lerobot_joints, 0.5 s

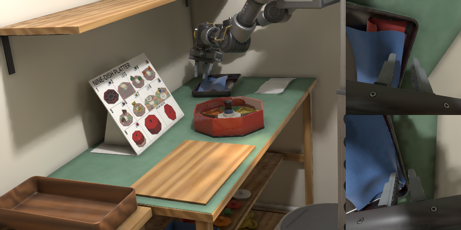R joints 42 -14 0 37 8 -58 66, 704 -90 59, 34 15 -93, 85 37 37, 19. L joints 34 -5 -25 63 -27 -84 -14, 614 63 90, 23 3 -97, 89 40 23, 27. Torso joints 907. Base. Camera -912 1877 695, 65 -69 -31, -74 -66 -10
{"right_j1.pos": 41.9, "right_j2.pos": -13.7, "right_j3.pos": 0.4, "right_j4.pos": 36.9, "right_j5.pos": 8.4, "right_j6.pos": -58.1, "right_j7.pos": 65.6, "right_grip.pos": 17, "left_j1.pos": 33.8, "left_j2.pos": -5.2, "left_j3.pos": -25.4, "left_j4.pos": 63.5, "left_j5.pos": -26.5, "left_j6.pos": -84.0, "left_j7.pos": -14.2, "left_grip.pos": 25, "t1.pos": 907.2, "forward.pos": 0.0, "left.pos": 0.0, "turn_left.pos": 0.0}

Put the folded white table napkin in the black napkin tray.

{"right_j1.pos": 37.7, "right_j2.pos": -12.9, "right_j3.pos": -3.6, "right_j4.pos": 50.9, "right_j5.pos": 9.4, "right_j6.pos": -70.1, "right_j7.pos": 66.7, "right_grip.pos": 24, "left_j1.pos": 33.9, "left_j2.pos": -5.2, "left_j3.pos": -25.4, "left_j4.pos": 63.4, "left_j5.pos": -26.5, "left_j6.pos": -84.0, "left_j7.pos": -14.3, "left_grip.pos": 25, "t1.pos": 907.0, "forward.pos": 0.0, "left.pos": 0.0, "turn_left.pos": 0.0}
